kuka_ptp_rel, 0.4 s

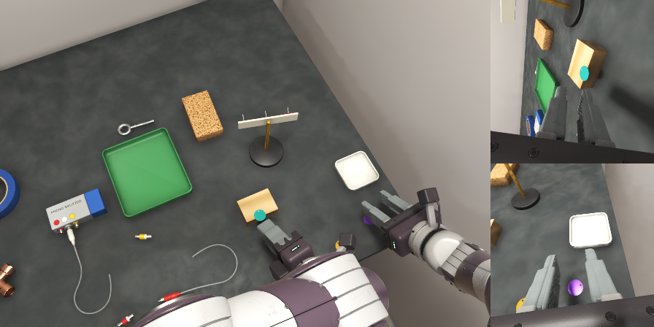R joints -6 48 61 48 -70 -43 -153, 555 3 865, 44 69 -58, 84 -54 0, 34. L joints -38 38 70 64 103 -62 80, 404 166 878, 42 76 -50, -25 -43 -87, 18. Torso joints 786. Camera 144 82 1739, 38 20 -90, 45 -89 0

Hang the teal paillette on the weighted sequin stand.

R: PTP_REL {A1 0.00, A2 -0.06, A3 0.05, A4 0.03, A5 0.04, A6 -0.01, A7 -0.05}
L: PTP_REL {A1 4.17, A2 7.93, A3 -1.60, A4 -6.15, A5 -4.16, A6 0.63, A7 0.07}
